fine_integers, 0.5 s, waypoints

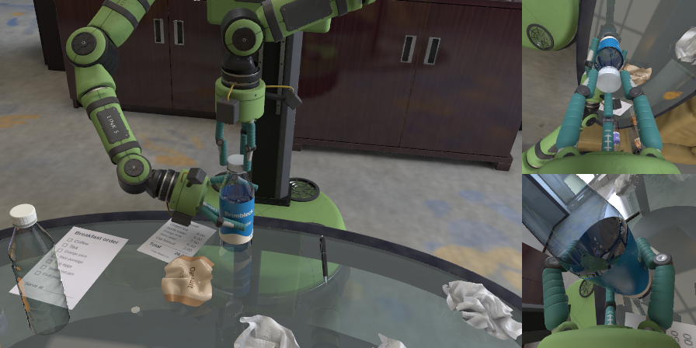R 443 5 72, 1 97 -26, 100 -1 0, 85. L 455 -13 200, 0 0 -100, 70 72 0, 39. Camera 1234 90 666, -84 -7 -54, -11 99 5
44277,484,7210,-14105,-13928,-10820,8496,45540,-1331,20015,11805,29088,-43,3873

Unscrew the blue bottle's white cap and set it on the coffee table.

44276,418,7234,-14134,-14016,-10871,7908,45524,-1332,20104,8194,30379,-23,3099
